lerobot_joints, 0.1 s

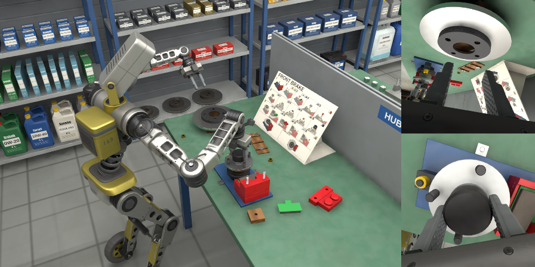R joints 125 99 -110 114 -90 97 6, 334 -454 129, 15 2 -99, 18 -98 0, 56. L joints 91 22 -83 45 128 -83 105, 587 74 168, -9 -70 -71, 99 -13 0, 40. Torso joints 376. Base. Camera -600 -1316 1149, 53 62 -58, 74 -67 -5
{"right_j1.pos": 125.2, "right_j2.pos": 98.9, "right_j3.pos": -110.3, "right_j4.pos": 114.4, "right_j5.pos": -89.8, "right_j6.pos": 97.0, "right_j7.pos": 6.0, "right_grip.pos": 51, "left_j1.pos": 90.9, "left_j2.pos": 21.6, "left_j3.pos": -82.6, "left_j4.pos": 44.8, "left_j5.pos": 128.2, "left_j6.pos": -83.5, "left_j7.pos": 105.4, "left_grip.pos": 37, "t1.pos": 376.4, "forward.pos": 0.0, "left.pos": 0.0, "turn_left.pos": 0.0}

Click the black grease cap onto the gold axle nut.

{"right_j1.pos": 125.3, "right_j2.pos": 98.7, "right_j3.pos": -110.2, "right_j4.pos": 113.8, "right_j5.pos": -88.9, "right_j6.pos": 97.3, "right_j7.pos": 5.3, "right_grip.pos": 65, "left_j1.pos": 90.8, "left_j2.pos": 21.5, "left_j3.pos": -82.6, "left_j4.pos": 44.7, "left_j5.pos": 128.1, "left_j6.pos": -83.4, "left_j7.pos": 105.4, "left_grip.pos": 37, "t1.pos": 376.7, "forward.pos": 0.0, "left.pos": -0.1, "turn_left.pos": 0.0}
